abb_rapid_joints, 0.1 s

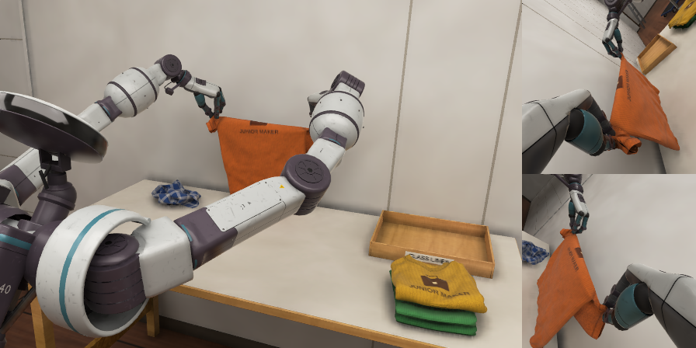R joints 137 30 -59 40 99 -63 -49, 1081 -294 1166, 47 13 -88, 55 73 40, 0, tips 20 48 154, 30 64 155, 6 57 153. L joints 139 20 -63 41 92 -65 -52, 1081 127 1164, 48 -1 -88, -39 89 -23, 0, tips 19 -48 154, 28 -65 156, 6 -64 154. Torso joints 239. Base. Camera -501 -771 1487, 87 38 -30, 41 -91 3
T_ROB_R: MoveAbsJ [136.7,30.4,-59.3,39.7,98.5,-62.7,-49.3], vmax, fine, tool0;
T_ROB_R: g_MoveTo 0.0;
T_ROB_R: Set_thumb [20.2,47.9,153.8];
T_ROB_R: Set_index [30.5,63.9,155.3];
T_ROB_R: Set_middle [6.1,57.0,152.9];
T_ROB_L: MoveAbsJ [138.9,19.5,-63.1,40.8,92.3,-64.9,-52.3], vmax, fine, tool0;
T_ROB_L: g_MoveTo 0.0;
T_ROB_L: Set_thumb [19.0,-47.5,154.1];
T_ROB_L: Set_index [27.8,-65.2,155.5];
T_ROB_L: Set_middle [6.3,-63.5,154.0];
Set_torso [238.9];
Set_base [0.0,0.0,0.0];

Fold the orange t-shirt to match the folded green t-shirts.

T_ROB_R: MoveAbsJ [132.8,35.5,-59.1,50.3,97.6,-60.8,-44.4], vmax, fine, tool0;
T_ROB_R: Set_thumb [23.5,69.1,146.1];
T_ROB_R: Set_index [28.9,48.0,149.3];
T_ROB_R: Set_middle [6.8,53.9,151.8];
T_ROB_L: MoveAbsJ [135.4,24.5,-63.1,51.7,90.8,-63.3,-46.9], vmax, fine, tool0;
T_ROB_L: Set_thumb [23.9,-70.7,145.4];
T_ROB_L: Set_index [28.4,-47.2,148.4];
T_ROB_L: Set_middle [6.7,-58.1,152.0];
Set_base [-0.1,-0.2,0.0];
